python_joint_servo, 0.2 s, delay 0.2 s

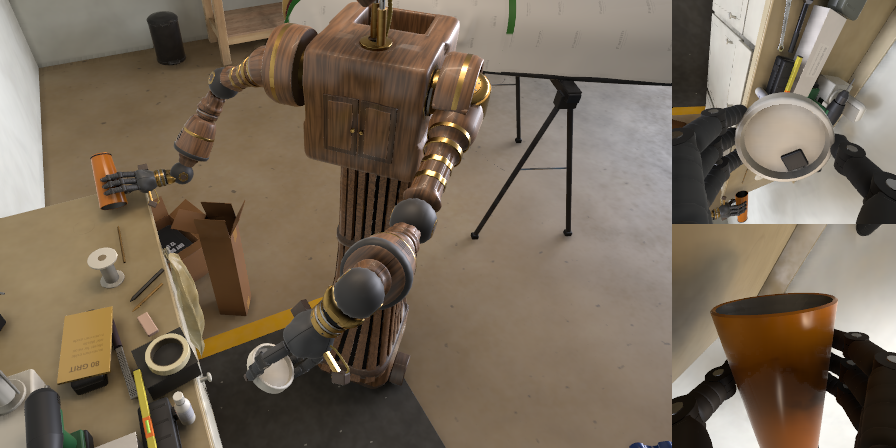R joints -44 53 70 97 56 -52, 237 -807 84, 69 -72 2, 43 44 79, 69, tips 0 -46 144, 23 42 146, 0 41 146, -23 39 147. L joints 66 -4 50 -150 95 -20, 759 72 376, 29 -54 -79, 76 -38 54, 78, tips 0 49 145, 23 -40 146, 0 -47 146, -23 -42 147. Torso joints 921. Camera 1135 326 1165, -66 -25 -70, -36 93 1
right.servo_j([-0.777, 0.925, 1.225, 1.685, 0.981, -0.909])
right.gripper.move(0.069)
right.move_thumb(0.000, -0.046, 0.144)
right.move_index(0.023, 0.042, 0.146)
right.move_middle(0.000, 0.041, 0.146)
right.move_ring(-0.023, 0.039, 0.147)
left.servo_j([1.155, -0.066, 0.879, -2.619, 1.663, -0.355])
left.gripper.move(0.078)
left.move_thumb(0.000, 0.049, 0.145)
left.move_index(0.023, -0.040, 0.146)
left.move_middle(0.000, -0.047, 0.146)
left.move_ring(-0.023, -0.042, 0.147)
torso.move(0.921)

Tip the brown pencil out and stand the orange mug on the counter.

right.servo_j([-0.784, 0.937, 1.234, 1.702, 0.983, -0.915])
right.gripper.move(0.055)
right.move_thumb(0.000, -0.003, 0.133)
right.move_index(0.023, 0.018, 0.142)
right.move_middle(0.000, 0.017, 0.142)
right.move_ring(-0.023, 0.015, 0.141)
left.servo_j([1.157, -0.065, 0.879, -2.618, 1.663, -0.354])
left.gripper.move(0.064)
left.move_thumb(0.000, -0.003, 0.129)
left.move_index(0.023, -0.011, 0.140)
left.move_middle(0.000, -0.017, 0.143)
left.move_ring(-0.023, -0.012, 0.141)
